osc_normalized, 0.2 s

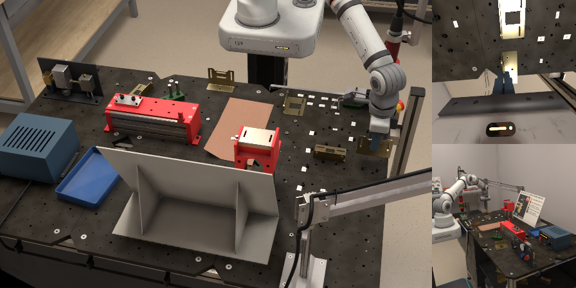R 604 453 92, -1 0 -100, -100 0 1, 1. Camera 1741 379 1125, -69 -24 -68, -27 96 -6

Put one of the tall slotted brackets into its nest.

[0.000, 0.002, -0.110, -0.001, -0.007, 0.007, 1.00]
